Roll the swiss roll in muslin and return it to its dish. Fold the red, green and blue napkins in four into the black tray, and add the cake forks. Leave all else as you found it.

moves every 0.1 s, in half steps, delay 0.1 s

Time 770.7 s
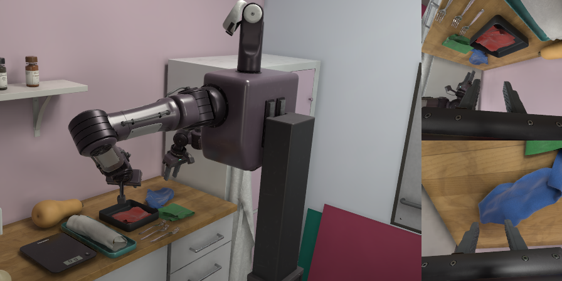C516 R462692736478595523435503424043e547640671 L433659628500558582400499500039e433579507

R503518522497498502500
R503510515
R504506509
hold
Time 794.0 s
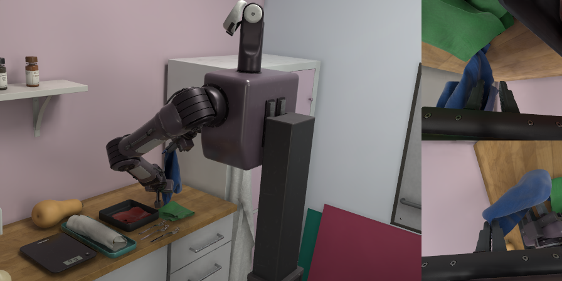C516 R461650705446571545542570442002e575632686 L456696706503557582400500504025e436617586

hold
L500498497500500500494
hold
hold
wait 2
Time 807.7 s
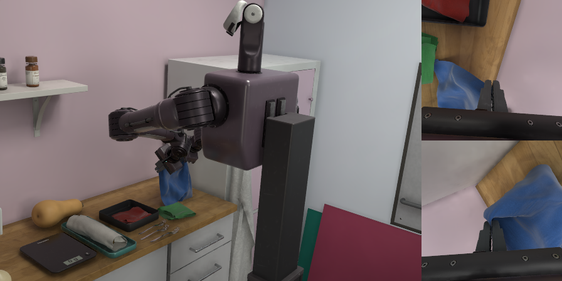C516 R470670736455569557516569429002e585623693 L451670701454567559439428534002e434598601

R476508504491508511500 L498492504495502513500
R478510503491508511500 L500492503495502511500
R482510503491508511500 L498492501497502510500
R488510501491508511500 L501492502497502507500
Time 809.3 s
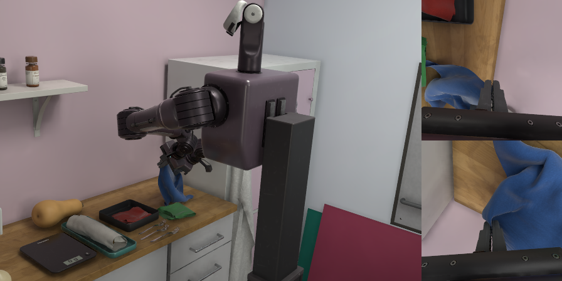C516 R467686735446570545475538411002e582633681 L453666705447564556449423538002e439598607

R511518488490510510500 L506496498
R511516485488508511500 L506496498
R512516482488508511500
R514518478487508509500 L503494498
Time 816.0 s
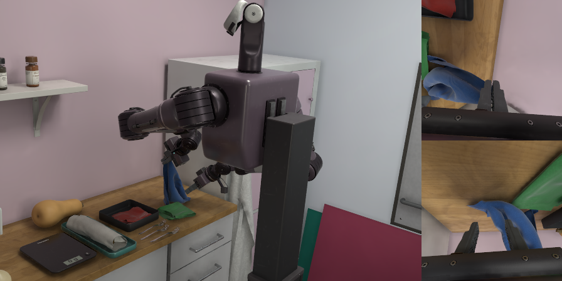C516 R485697715437569535452501412045e593640648 L457662705447564556449423538002e440599607

R502498499e473512472
hold
R500498497500500500500
hold
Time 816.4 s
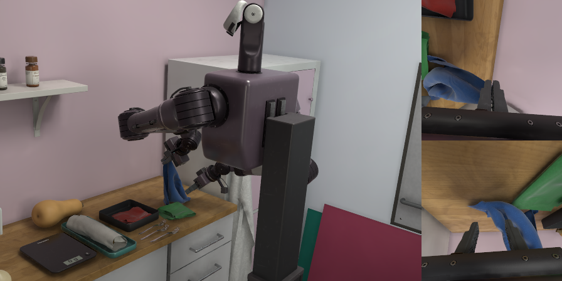C516 R485697716437569535452501412045e588642640 L457662705447564556449423538002e440599607

hold
hold
hold
R500496500502498499500
R500496503502496496500
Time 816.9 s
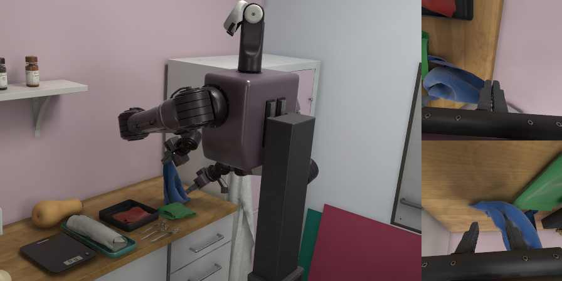C516 R485697716437569535452501412045e588642640 L457662705447564556449423538002e440599607

R499496506504494492500
R497494507508490490497
R497490510510488486500
R496490512511486485500
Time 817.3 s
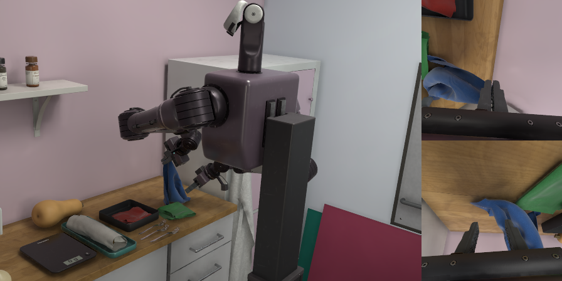C516 R485696718439572534458507410045e588642644 L457662705447564556449423538002e440599607

R496490512512484482500
R495490513513484481500
R495492513513482481500
R495492513513482481500
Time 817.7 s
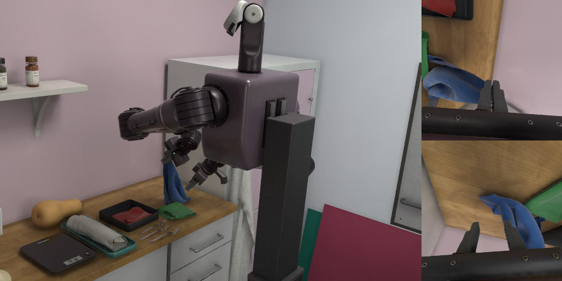C516 R483694721445577534471521407042e588642651 L457662705447564556449423538002e440599607

R492492513515482482500
R492496510513482484500
R491496509511480485497
R490496507511480485500
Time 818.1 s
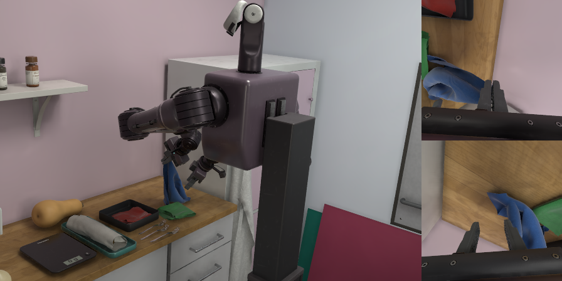C516 R482693724451580535489533406042e586641660 L457662705447564556449423538002e440599607

R490500507511480485500
R489500508514476485500
R489500508513474484500
R487500506513474484500
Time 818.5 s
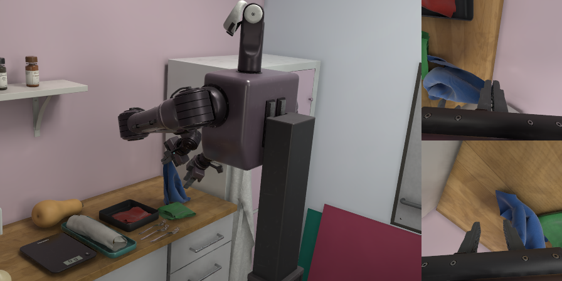C516 R479694727455582534509543410039e584639667 L457662705447564556449423538002e440599607

R486498508513472484500
R487498506513470484500
R489500508514472485500
R489500508512472486497
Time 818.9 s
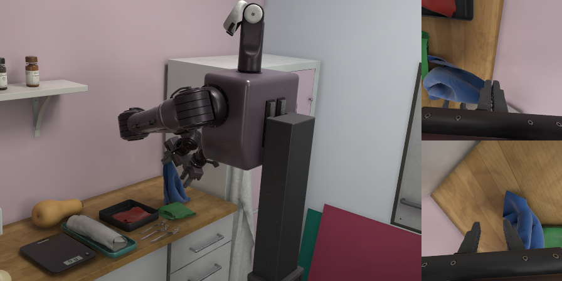C516 R476694729458585533537549421039e580636676 L457662705447564556449423538002e440599607

R490498507511474488500
R489498505511478488500
R492500503509482489500
R494498502506484491500
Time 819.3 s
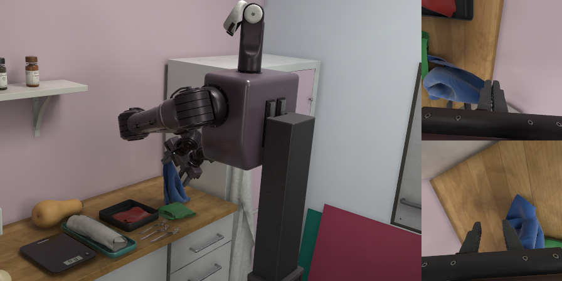C516 R474694731460586533553551432036e578635681 L457662705447564556449423538002e440599607

R496500501504488495500
R497500500503492498500
hold
hold
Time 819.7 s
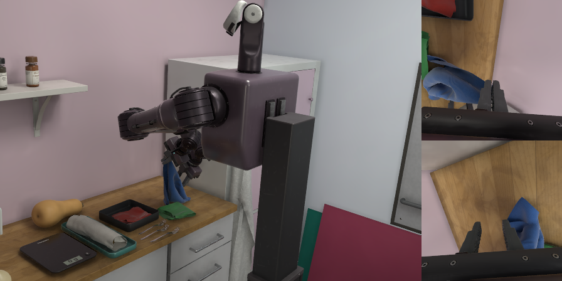C516 R473695732461586532560550438036e576634683 L457662705447564556449423538002e440599607

hold
hold
R499496496
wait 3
R500498497502500499516
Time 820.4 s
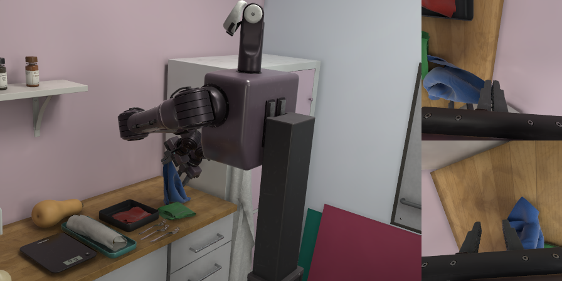C516 R473695732461586532560550438036e576634683 L457662705447564556449423538002e440599607

hold
R499498498500500500500
hold
hold
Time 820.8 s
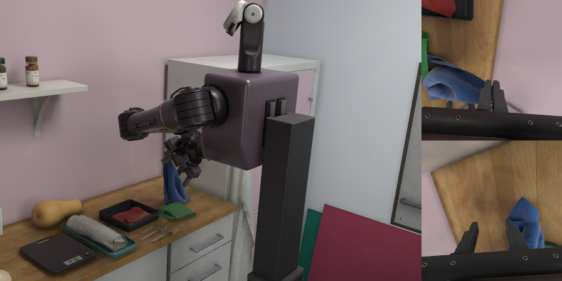C516 R473695732461586532560550438051e576634683 L457662705447564556449423538002e440599607

hold
R502498496500500500517
hold
hold
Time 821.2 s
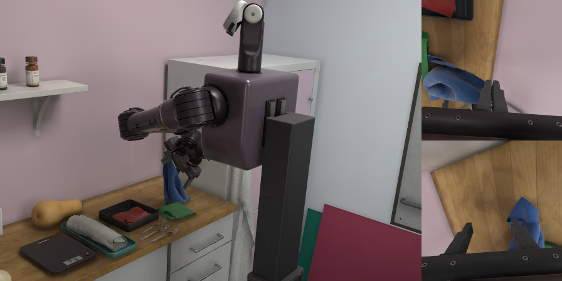C516 R473695732461586532560550438069e576634683 L457662705447564556449423538002e440599607

hold
R500498497500500500516
hold
hold
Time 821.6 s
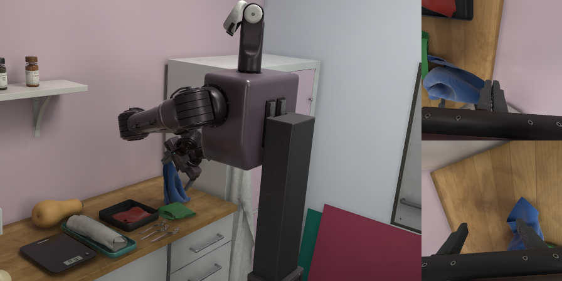C516 R473695732461586532560550438085e576634683 L457662705447564556449423538002e440599607

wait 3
R499498496500502500496
R502498496498506501493
R502500496496512501500
R504502495494516502500
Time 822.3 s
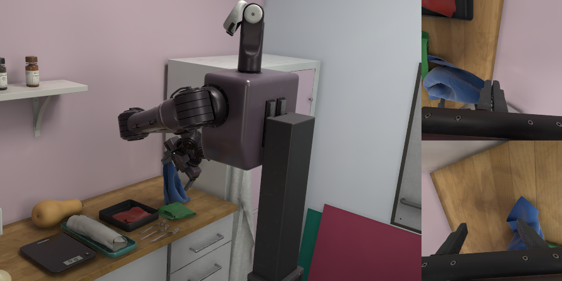C516 R473695732462587532558550435085e575634682 L457662705447564556449423538002e440599607

R507502495492522503493
R507502495490526502500
R507502495488528504494
R508504494488530504500
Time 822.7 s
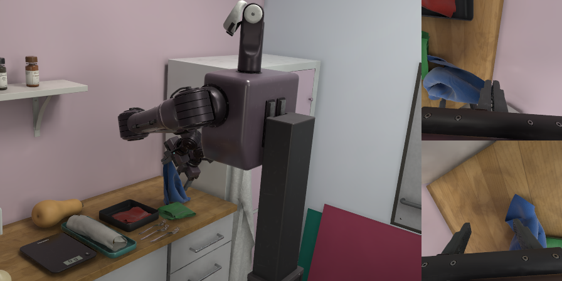C516 R474696731465588532547546425072e574636680 L457662705447564556449423538002e440599607

R510506493487532502496
R510506493485534503493
R509506491486534505495
R509506491488534504493
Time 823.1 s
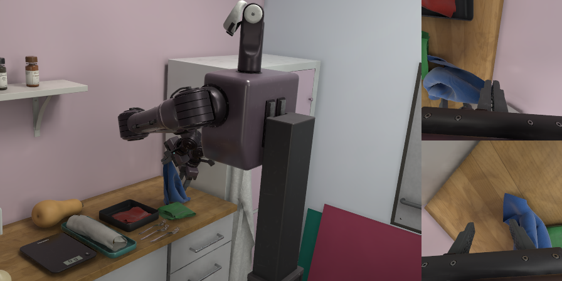C516 R476697730471591531525538411059e570640674 L457662705447564556449423538002e440599607

R508506494487534502500
R508506494485532503497
R505506494486528505500
R508508494488528504500
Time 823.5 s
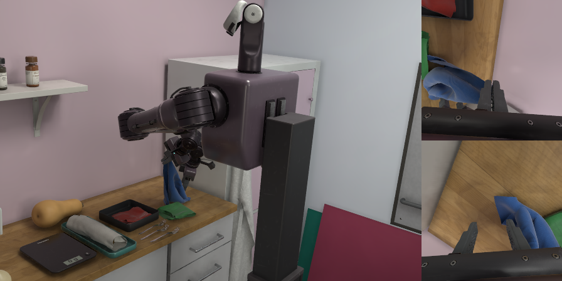C516 R477699729476593527500528404049e566642669 L457662705447564556449423538002e440599607

R508510494488528504500
R508510494487528502497
R509512496487528502500
R509514496486530505500
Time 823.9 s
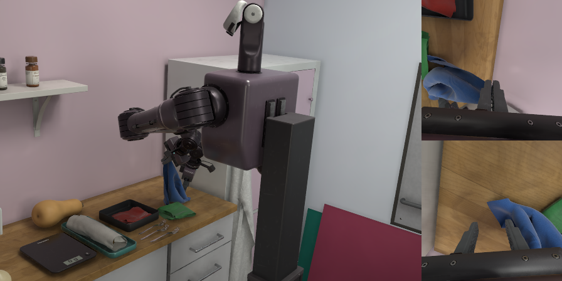C516 R479701729479595523479518404046e562644664 L457662705447564556449423538002e440599607

R508514494486528505500
R508514494487526502496
R507512495488524504500
R507512495488522504500
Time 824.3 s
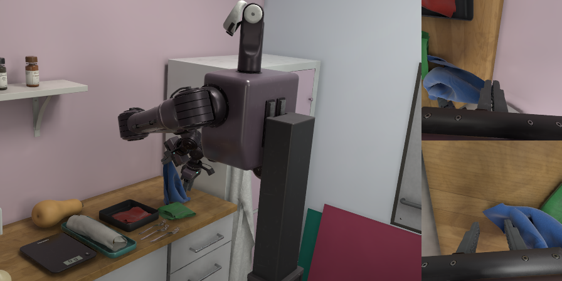C516 R481705728481597517458507409042e558645661 L457662705447564556449423538002e440599607

R507512495490518502500
R505510497492514503500
R505510497494512502500
R502508496494510502500
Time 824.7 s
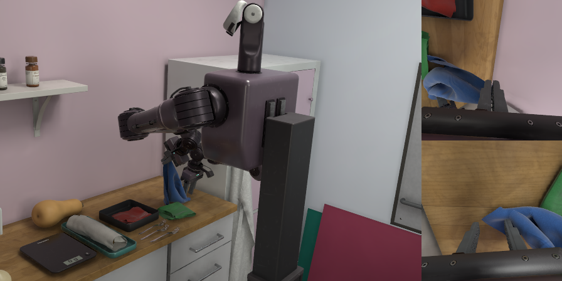C516 R482708728480597511445499416042e555645658 L457662705447564556449423538002e440599607

R502506496496508501500
R500506497496506501500
R502504499498502501500
R502502499
